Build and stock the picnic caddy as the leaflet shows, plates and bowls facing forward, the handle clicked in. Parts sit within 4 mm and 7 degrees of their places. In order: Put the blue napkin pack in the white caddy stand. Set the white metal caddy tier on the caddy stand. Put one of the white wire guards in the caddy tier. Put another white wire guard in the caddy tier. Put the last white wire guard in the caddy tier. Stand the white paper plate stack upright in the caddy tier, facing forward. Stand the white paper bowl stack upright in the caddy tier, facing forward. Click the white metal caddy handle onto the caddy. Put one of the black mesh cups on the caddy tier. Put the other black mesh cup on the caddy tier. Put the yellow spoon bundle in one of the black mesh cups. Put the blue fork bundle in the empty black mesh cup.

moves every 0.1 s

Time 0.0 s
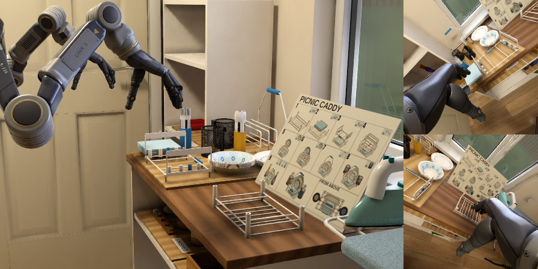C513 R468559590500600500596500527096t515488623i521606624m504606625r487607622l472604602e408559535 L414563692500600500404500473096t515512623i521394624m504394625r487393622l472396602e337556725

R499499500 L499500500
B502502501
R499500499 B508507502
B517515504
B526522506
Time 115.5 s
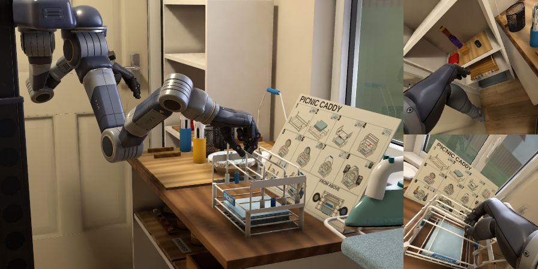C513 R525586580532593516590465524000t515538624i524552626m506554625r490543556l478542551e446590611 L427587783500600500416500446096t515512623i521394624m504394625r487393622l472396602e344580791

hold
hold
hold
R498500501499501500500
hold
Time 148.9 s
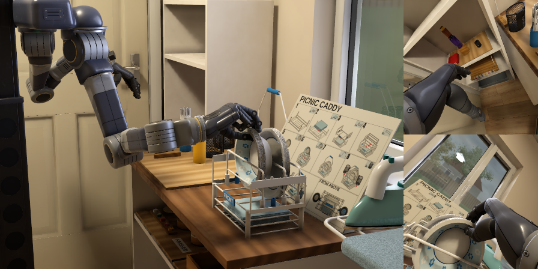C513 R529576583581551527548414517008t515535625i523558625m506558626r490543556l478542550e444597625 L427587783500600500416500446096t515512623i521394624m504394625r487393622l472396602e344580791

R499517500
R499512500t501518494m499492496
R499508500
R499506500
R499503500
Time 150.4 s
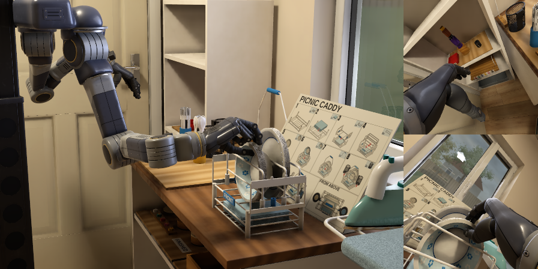C513 R529584583581552528548414518018t514530625i523563625m506562626r490542556l478542551e443598626 L427587783500600500416500446096t515512623i521394624m504394625r487393622l472396602e344580791

Rt501498500r500498506l500499504
Rt501500500r500499504l500500504
Rr500500503l501499504
Rr500500502
Rr500500502l501499503
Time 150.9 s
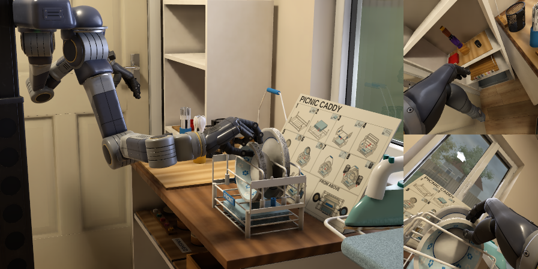C513 R529584583581552528548414518023t515528625i523565625m506565626r490540562l479540557e443598626 L427587783500600500416500446096t515512623i521394624m504394625r487393622l472396602e344580791

Rr500500502
Rr500500502
Rr500500502
R495497499t500496500i500504500m500505500
R488493496
R481487495
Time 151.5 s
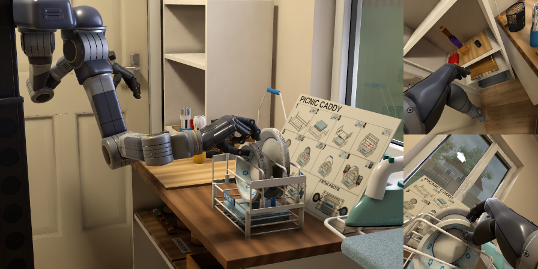C513 R526582582581552527548414518030t515525625i523569625m506569626r490540566l479539559e443598626 L427587783500600500416500446096t515512623i521394624m504394625r487393622l472396602e344580791

R477483496
R481480510
R490478532
R500477551500500502500
R506478560499500504500
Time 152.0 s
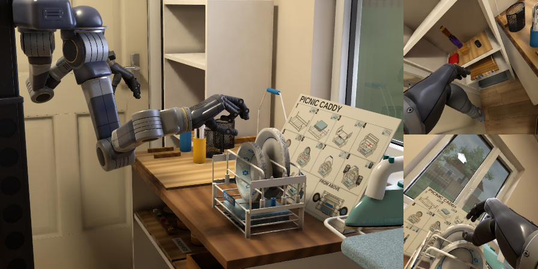C513 R521572594580553527550415518031t515524625i523569625m506570626r490540566l479539559e438602633 L427587783500600500416500446096t515512623i521394624m504394625r487393622l472396602e344580791

R509480562497500507500
R511482562496499511500
R514484561496499513500
R516487561495500514500
R518490562495500514500
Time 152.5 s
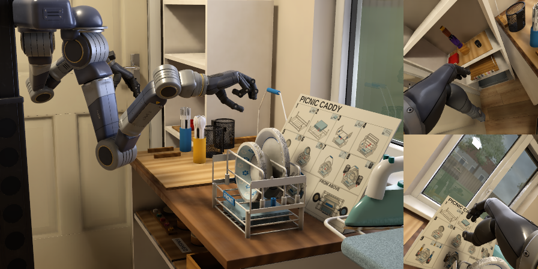C513 R530564631565572522568431524031t515524625i523569625m506570626r490540566l479539559e438603639 L426587783500600500416500446096t515512623i521394624m504394625r487393622l472396602e344580791

R519492561496500513500e522492500
R520494561496500512500e526490501
R520496560496500511500e531488506
R520498561496500510500
R520498561497500509500
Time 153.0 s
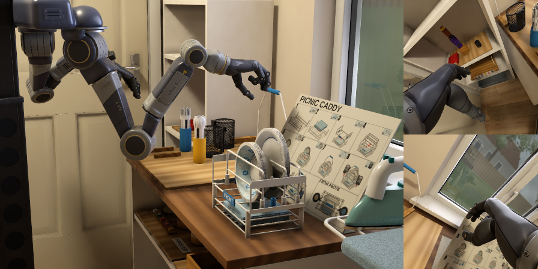C513 R541562664548586517581450529031t515524625i523569625m506570626r490540566l479539559e453597641 L426587783500600500416500445096t515512623i521394624m504394625r487393622l472396602e344580791

R520499561497500508500
R519499561497500508500
R517500562497499507500
R516500562498499506500
R515500562498500506500
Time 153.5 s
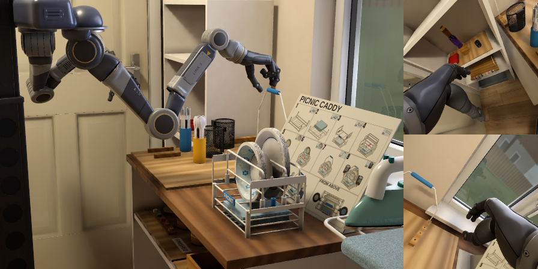C513 R552563698534593513588463532031t515524625i523569625m506570626r490540566l479539559e469585653 L426587783500600500416500446096t515512623i521394624m504394625r487393622l472396602e344580791

R513500562499500505500
R511500562
R510500563500500500500
R509501563500500500500
R508502562
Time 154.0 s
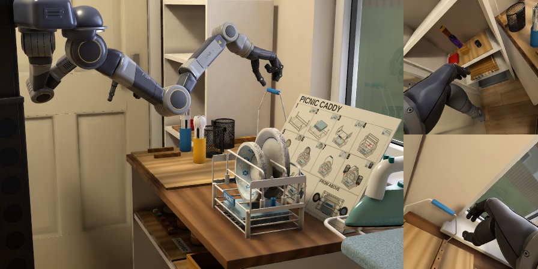C513 R559563733530595511589468532031t515524625i523569625m506570626r490540566l479539559e476571671 L426587783500600500416500445096t515512623i521394624m504394625r487393622l472396602e344580791

R506503556
R505505546
R504508530
R504511514
R504510504
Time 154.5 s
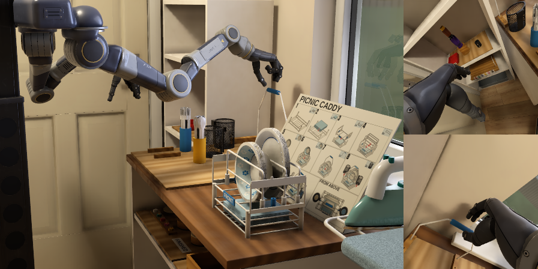C513 R562567751531595511589467532031t515524625i523569625m506570626r490540566l479539559e476562683 L426587783500600500416500446096t515512623i521394624m504394625r487393622l472396602e344580791

R502506499
R500502498
hold
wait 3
R500499497
hold
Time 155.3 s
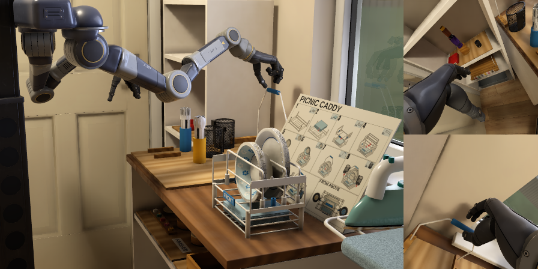C513 R562568751531594511589467532031t515524625i523569625m506570626r490540566l479539559e476562683 L426587783500600500416500446096t515512623i521394624m504394625r487393622l472396602e344580791

R500499498
hold
hold
R500507500500499500500
R502514500
R503516500
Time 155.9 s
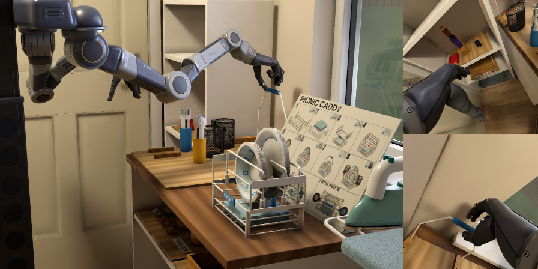C513 R563571751531595512589467533031t515524625i523569625m506570626r490540566l479539559e476563682 L426587783500600500416500446096t515512623i521394624m504394625r487393622l472396602e344580791

R503512500
R501507500
hold
hold
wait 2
Rt500506500i500496500m500495500
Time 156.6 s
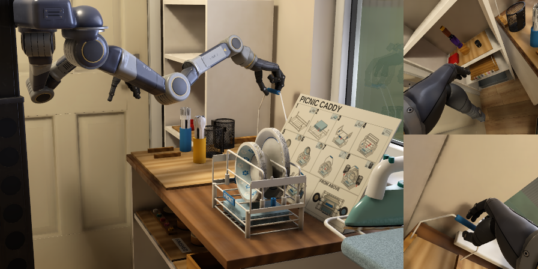C513 R564575751531595512589467533031t515524625i523569625m506570626r490540566l479539559e475564682 L426587783500600500416500446096t515512623i521394624m504394625r487393622l472396602e344580791

Rt500507500i500495500m500494500
Ri500495500m500494500
Rt500505500i500495500m500494500
Rt500505500i500495500m500494500
Rt500505500i500495500m500494500
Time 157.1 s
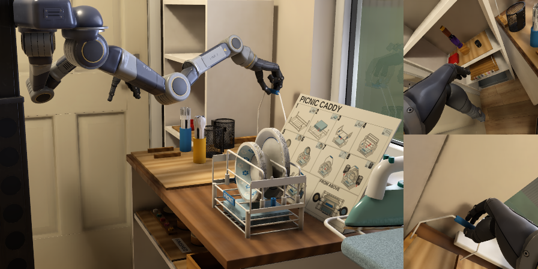C513 R564575751531595512589467533014t515532625i523562626m506561626r490540566l479539559e475564682 L426587783500600500416500446096t515512623i521394624m504394625r487393622l472396602e344580791

Rt500500499i500495500m500499500
Rt500505498i500498499m500497498
Rt501514496i499496498m500494497r500501498l500500498
Rt502521493i499493497m500491496r500500497
Rt502522493i499491497m500490496r500500497l501500497
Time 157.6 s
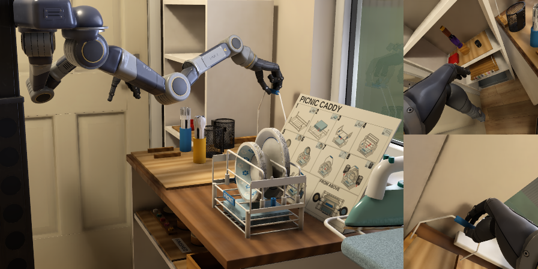C513 R564575751531595512589467533011t515534624i524560625m506560626r490540564l479539558e475564682 L426587783500600500416500446096t515512623i521394624m504394625r487393622l472396602e344580791

Rt502520493m499490495r500500497
R499498499m499489495r500500497l501501498
R499492499r500500497l500500498
R499483499r500500497l500500498
R499476499
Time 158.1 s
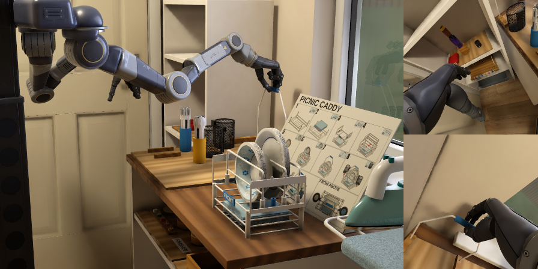C513 R564572752531595512589467533010t515534624i524560625m507560626r490540560l479540554e476562683 L426587783500600500416500446096t515512623i521394624m504394625r487393622l472396602e344580791

R498472498r500501497l500501498
R496471491
R493470482e507496490
R489471468r499501499l500501499e506505484
R485471458e505510482
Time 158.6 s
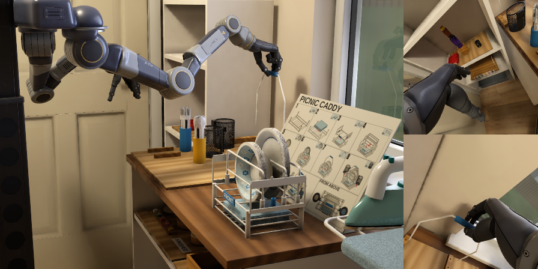C513 R562558747531594512589467533010t515534624i524560625m507560626r490541557l479541552e479560680 L426587783500600500416500446096t515512623i521394624m504394625r487393622l472396602e344580791

R484472453
R484473451r500502499l500501499
R484475451
R485476450
R486476449
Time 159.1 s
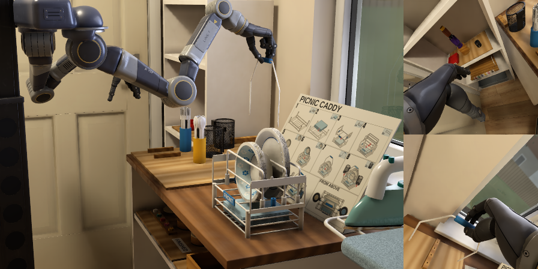C513 R553544722531594512588467533010t515534624i524560625m507560626r490543556l478542551e481564669 L426587783500600500416500446096t515512623i521394624m504394625r487393622l472396602e344580791

R487476449500500500500
R488477448
R488478448
R489479448
R489479447
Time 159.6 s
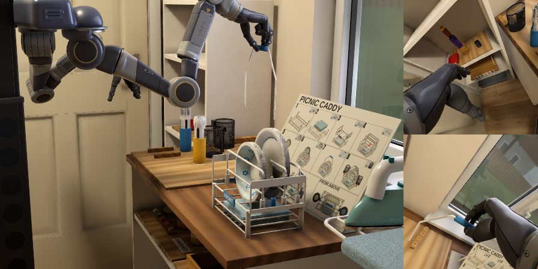C513 R545530691531594512588466533010t515534624i524560625m507560626r490543556l478542551e485562659 L426587783500600500416500446096t515512623i521394624m504394625r487393622l472396602e344580791

R490479447
R490481447
R491482447
R491482447500501500500
R491483447
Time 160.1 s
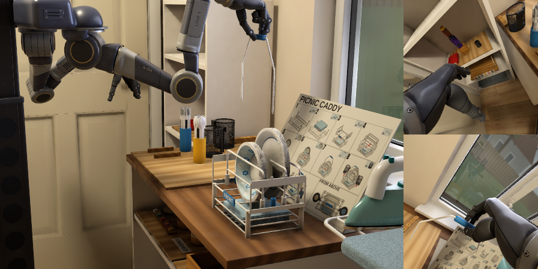C513 R539520663531594512589466532010t515534624i524560625m507560626r490543556l478542551e488555645 L426587783500600500416500446096t515512623i521394624m504394625r487393622l472396602e344580791

R492484447e502485466
R493485446e497488453
R492487445500500499500t503520492i498490496e493488450
R492489444e490490455
R493491445e487490457
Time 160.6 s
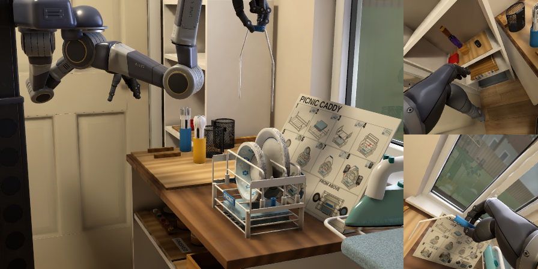C513 R535513633532594512588466532010t516534624i524559625m507559626r490543556l478542551e485548622 L426587783500600500416500446096t515512623i521394624m504394625r487393622l472396602e344580791

R494493446e480491451
R494497445e474495450
R494502444e470496453
R494508446e466500457
R496517449e463506462
